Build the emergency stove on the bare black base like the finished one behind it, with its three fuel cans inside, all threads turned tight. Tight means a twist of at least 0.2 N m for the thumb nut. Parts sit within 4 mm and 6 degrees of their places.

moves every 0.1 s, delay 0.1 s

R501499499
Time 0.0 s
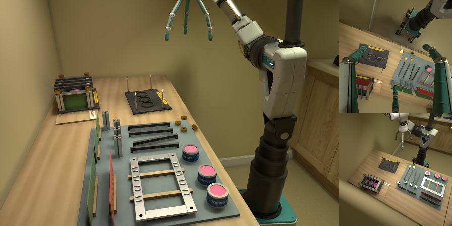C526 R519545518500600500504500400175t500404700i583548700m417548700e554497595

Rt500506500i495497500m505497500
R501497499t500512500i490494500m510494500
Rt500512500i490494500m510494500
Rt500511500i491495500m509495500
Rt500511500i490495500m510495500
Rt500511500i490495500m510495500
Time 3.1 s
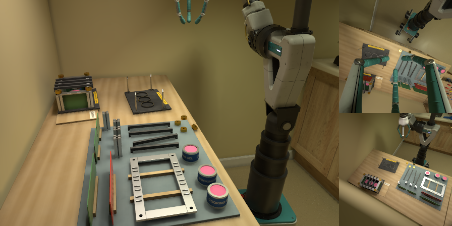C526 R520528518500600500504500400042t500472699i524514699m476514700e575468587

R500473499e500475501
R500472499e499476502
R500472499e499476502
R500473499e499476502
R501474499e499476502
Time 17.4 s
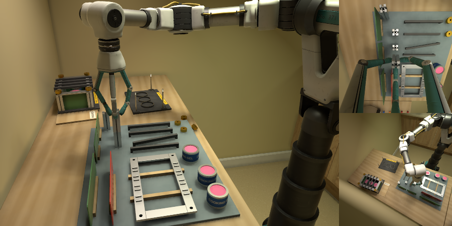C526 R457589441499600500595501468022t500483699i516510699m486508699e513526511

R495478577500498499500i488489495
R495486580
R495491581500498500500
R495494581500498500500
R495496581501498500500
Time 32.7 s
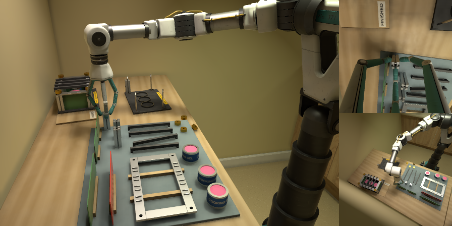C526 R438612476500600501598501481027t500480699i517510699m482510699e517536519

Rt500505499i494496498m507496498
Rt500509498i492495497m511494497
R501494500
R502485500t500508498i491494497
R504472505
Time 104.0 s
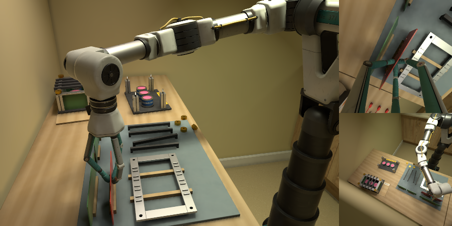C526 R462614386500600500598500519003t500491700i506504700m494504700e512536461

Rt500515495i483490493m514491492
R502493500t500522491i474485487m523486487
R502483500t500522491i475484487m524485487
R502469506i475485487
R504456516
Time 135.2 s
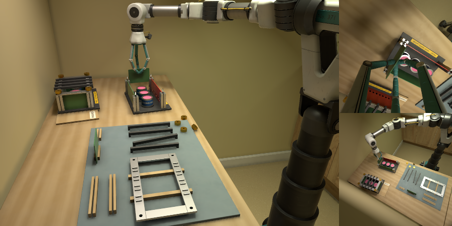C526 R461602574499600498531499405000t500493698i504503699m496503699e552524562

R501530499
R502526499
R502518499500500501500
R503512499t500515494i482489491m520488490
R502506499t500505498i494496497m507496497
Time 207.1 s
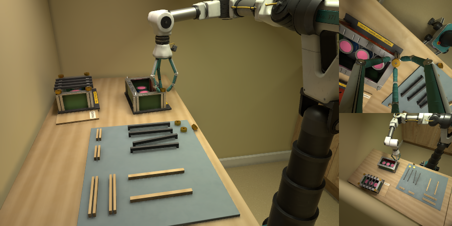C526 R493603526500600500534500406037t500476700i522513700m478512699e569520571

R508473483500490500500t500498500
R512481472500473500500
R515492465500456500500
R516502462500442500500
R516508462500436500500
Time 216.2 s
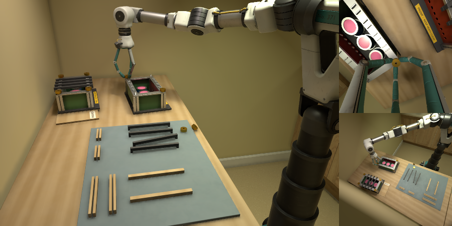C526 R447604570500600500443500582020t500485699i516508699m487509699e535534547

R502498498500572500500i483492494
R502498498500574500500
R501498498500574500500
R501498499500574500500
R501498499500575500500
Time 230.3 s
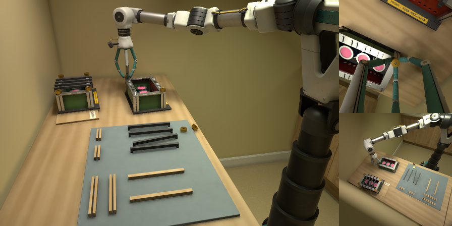C526 R446604570500600500490500599021t500483700i516508699m486509699e534533546

R503498499500578500500i486496496
R503498499500578500500t500511496i485495495m511491495
R503498499500578500500t500509497i488496496m510492496
R503498499501578500500t500508498i489496497m509493497
R504498499501578500500
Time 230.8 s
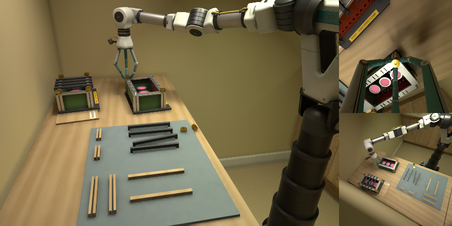C526 R446604570500600500590500543021t500484699i515509699m485508699e534534545

R504498498500578500500
R503498498500578501500i490497497
R503498498500578501500
R503498498500578500500
R503498499500578500500
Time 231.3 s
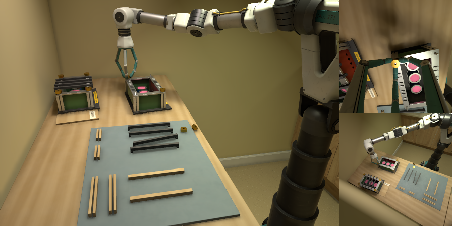C526 R446604570500600500585500447021t500483700i515509699m485508699e535535546

R503498498500577500500
R503498498500577500500
R503498498500578500500e494502493
R503498498500578500500
R502498498500578500500
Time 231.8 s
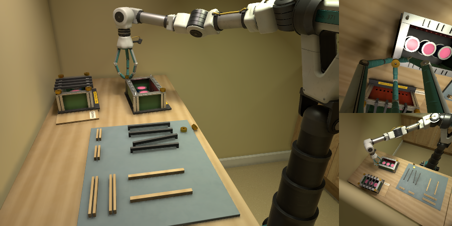C526 R447604570500600500479500402021t500484700i515509699m485509700e534536545

R502498498500578500500
R502498499500578501500
R503498499500578501500
R503498499500574501500t500506498i493497498m508495497
R503498499500553500500t500502499i497499499m503498499
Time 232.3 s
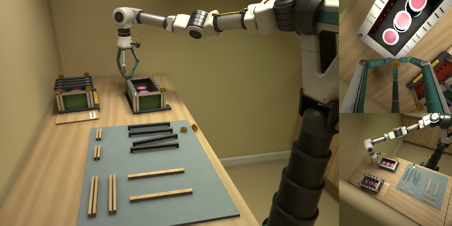C526 R447605570500600500403500475021t500484700i515509700m485508700e534537545

R502498499500529500500t500499500i500501500m499500500
Rt500499500i501501500m498500500
Rt500498500i501501500m498501500
Rt500498500i502501500m498501500
Rt500494500i504503500m495503500
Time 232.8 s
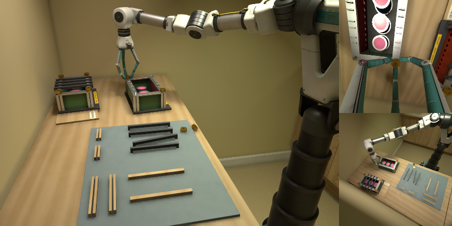C526 R446604570500600500401500511026t500481700i517510700m483510700e534537545

Rm496502500
Ri502501500
hold
R503498499500496500500
R503498499500476500500
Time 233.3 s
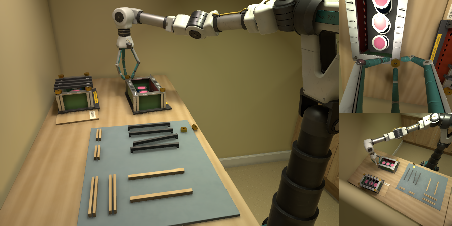C526 R446605570500600500400500510036t500476700i521512700m479512700e534537545

R503498499500452500500
R503498499500434500500
R503498499500426501500
R503498498500424501500
R503498498500423500500
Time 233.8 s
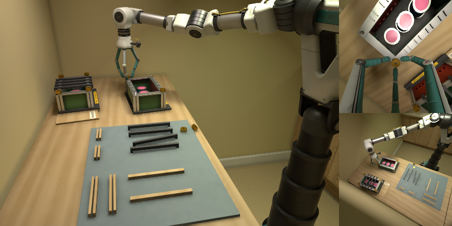C526 R446605570500600500427500432036t500476700i521512700m479512700e534536545

R503498498500423500500
R503498498500422500500e496498495
R503498498500422500500
R503498498500422501500
R503498499501423501500
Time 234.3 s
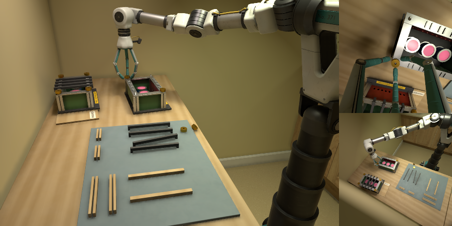C526 R446604570500600500529500404036t500476700i521512700m479512700e534536545

R503498499501423501500
R503498499501423500500
R502498499500422500500
R502498499500422500500
R503498498500422500500
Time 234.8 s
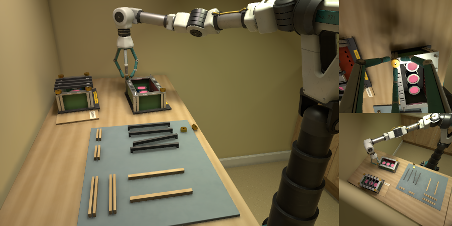C526 R446605570500600500596500473036t500476700i521512700m479512700e534535546

R503498499500423500500
R503498499500423500500
R503498499500423500500
R503498498500422501500
R503498498500422501500
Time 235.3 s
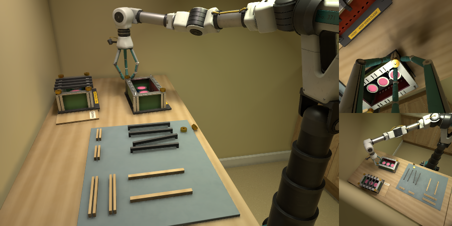C526 R446605570500600500567500574036t500476700i521512700m479512700e534534546

R503498499500423500500
R502498498500423500500e494500493
R502498498500423500500t500503500i497498500m503499500
R503498498500422500500t500506500i495497500m505497500
R504498499500426500500i495497500
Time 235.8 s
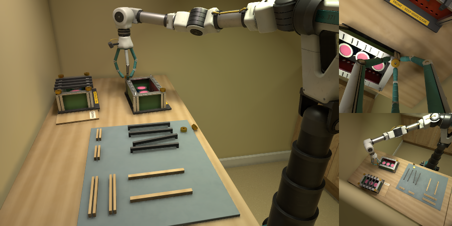C526 R446605570500600500453500588030t500478700i518510700m481511700e534534546

R503498499500447500500t500506500i495497500m505497500
R503498499500471500500t500506500i499499500m505497500
Rt500501500m505497500
Rt500504498i495497498m504498498
Rt500508497i489493496m509496496
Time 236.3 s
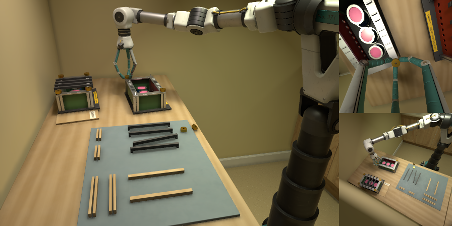C526 R447604570500600500418500558023t500482700i517510700m485508700e534533546

Rt500510497i487492495m510495496
R502498498500514501500
R502498498500537501500t500508497i488493496m509496497
R502498498500559501500
R502498498500571500500t500509498i487493496m510496497
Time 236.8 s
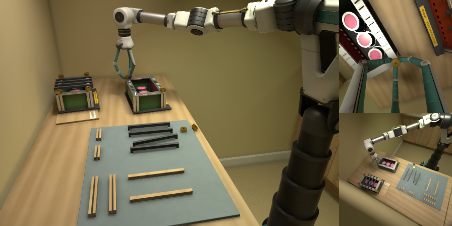C526 R447605570500600500441500581021t500483699i515509700m486507699e535534546

R502498498500576500500t500510497i486492495m512495496
R502498498500577500500t500512497i485492495m513494496
R502498499500578500500t500512496i485491494m514494495
R502498499500578500500
R502498499500578500500
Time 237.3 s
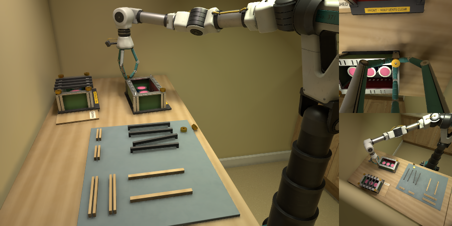C526 R446605570500600500545500589020t500484699i515509700m486508699e534534546

R502498499501578500500m515494495
R503498500501578501500e496504496
R503498500500578501500
R503498500500578501500
R503498500500578500500
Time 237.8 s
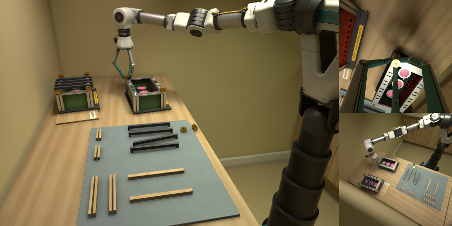C526 R446605570499600500600501499020t500484699i515509700m486508699e534535546

R503498499500578500500
R504498499500578500500
R504498499500578500500
R504498499500578500500
R504498499500578500500
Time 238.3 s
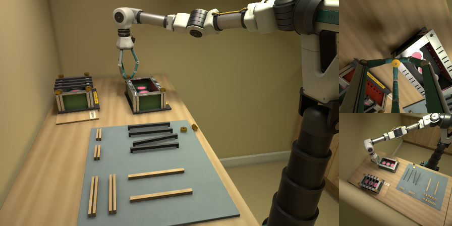C526 R446605570500600500553500415020t500484699i515509700m486508699e534536545

R504498498500577500500
R504498498500577500500
R503498498500578500500
R503498498500578500500e495501493
R503498498500578500500
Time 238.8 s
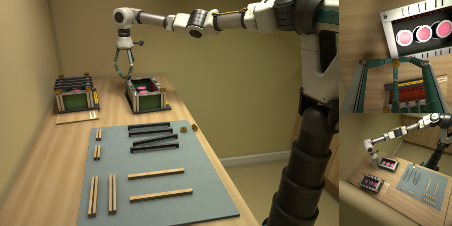C526 R446605570500600500438500421020t500484699i515509700m486508699e534536545

R503498497500578501500
R503498497500578501500
R503498498500564501500t500505499i492495498m507497498
R502498498500541500500t500501500i500500501m501500500
Rt500499500i501500500m499501500
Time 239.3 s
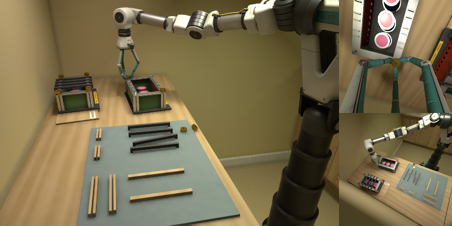C526 R447605570500600501400500502021t500483699i516509700m486508699e534538545

Rt500499500i501501500m499501500
Rt500499499i502501499m498501499
R503498498500500501500t500498500i502502500m498501500
Rt500495500i504503500m495503500
Rt500494500i503502500
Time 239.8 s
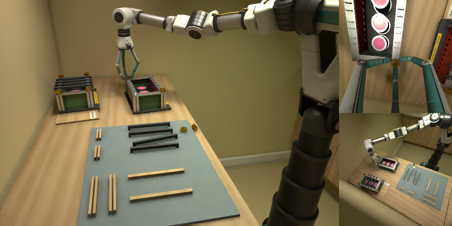C526 R446605570500600500401500512028t500480699i518510700m483510699e534537544

Rt500497500
hold
R503498499500487500500
R503498499500463500500
R503498499500441500500
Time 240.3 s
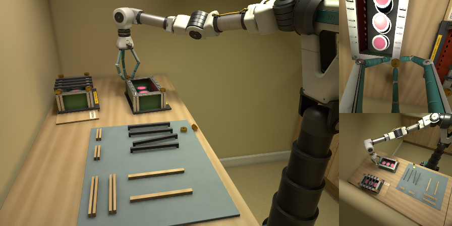C526 R446605570500600500400500505035t500476699i521512700m479512700e534538545

R503498499500429500500
R503498499500424500500
R503498498500423500500
R503498498500422500500
R503498498500423500500
